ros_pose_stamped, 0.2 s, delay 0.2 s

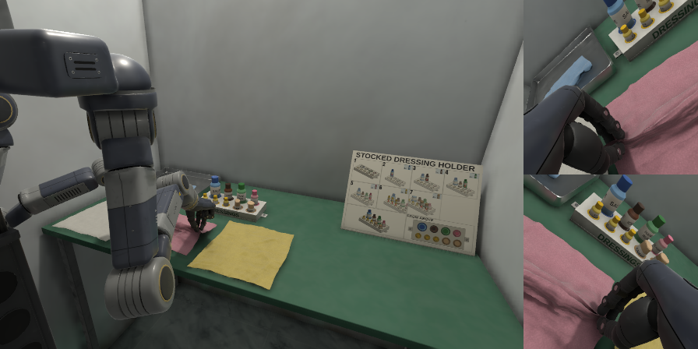R 360 -183 48, 6 0 -100, 100 -5 6, 0, tips 15 31 124, 22 45 124, 6 45 125, -10 43 56, -22 42 51. L 368 25 48, 6 -1 -100, -100 5 -6, 0, tips 16 -31 124, 24 -46 124, 6 -48 124, -10 -43 56, -22 -42 51. Base. Camera -319 -621 541, 89 29 -36, 32 -95 3
right_pose: {position: {x: 0.3596, y: -0.1833, z: 0.0475}, orientation: {x: 0.723, y: 0.690, z: 0.022, w: 0.022}}
right_gripper: {position: 0.0000}
right_thumb: {thumb_x: 0.0151, thumb_y: 0.0311, thumb_z: 0.1240}
right_index: {index_x: 0.0225, index_y: 0.0452, index_z: 0.1235}
right_middle: {middle_x: 0.0060, middle_y: 0.0451, middle_z: 0.1249}
right_ring: {ring_x: -0.0104, ring_y: 0.0429, ring_z: 0.0558}
right_little: {little_x: -0.0220, little_y: 0.0419, little_z: 0.0508}
left_pose: {position: {x: 0.3675, y: 0.0249, z: 0.0485}, orientation: {x: -0.689, y: 0.724, z: -0.024, w: 0.021}}
left_gripper: {position: 0.0005}
left_thumb: {thumb_x: 0.0157, thumb_y: -0.0315, thumb_z: 0.1237}
left_index: {index_x: 0.0238, index_y: -0.0460, index_z: 0.1239}
left_middle: {middle_x: 0.0063, middle_y: -0.0478, middle_z: 0.1241}
left_ring: {ring_x: -0.0100, ring_y: -0.0431, ring_z: 0.0558}
left_little: {little_x: -0.0217, little_y: -0.0416, little_z: 0.0509}
base: {forward: 0.0000, left: 0.0000, turn_left: 0.000}

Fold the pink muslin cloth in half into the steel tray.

right_pose: {position: {x: 0.3602, y: -0.1834, z: 0.0678}, orientation: {x: 0.723, y: 0.690, z: 0.023, w: 0.025}}
right_thumb: {thumb_x: 0.0157, thumb_y: 0.0409, thumb_z: 0.1213}
right_index: {index_x: 0.0214, index_y: 0.0417, index_z: 0.1220}
right_middle: {middle_x: 0.0055, middle_y: 0.0414, middle_z: 0.1229}
right_ring: {ring_x: -0.0098, ring_y: 0.0432, ring_z: 0.0557}
right_little: {little_x: -0.0215, little_y: 0.0419, little_z: 0.0507}
left_pose: {position: {x: 0.3682, y: 0.0254, z: 0.0674}, orientation: {x: -0.689, y: 0.724, z: -0.026, w: 0.024}}
left_gripper: {position: 0.0000}
left_thumb: {thumb_x: 0.0163, thumb_y: -0.0397, thumb_z: 0.1214}
left_index: {index_x: 0.0220, index_y: -0.0428, index_z: 0.1228}
left_middle: {middle_x: 0.0058, middle_y: -0.0444, middle_z: 0.1223}
left_ring: {ring_x: -0.0101, ring_y: -0.0434, ring_z: 0.0556}
left_little: {little_x: -0.0212, little_y: -0.0411, little_z: 0.0516}
base: {forward: -0.0001, left: -0.0003, turn_left: 0.000}
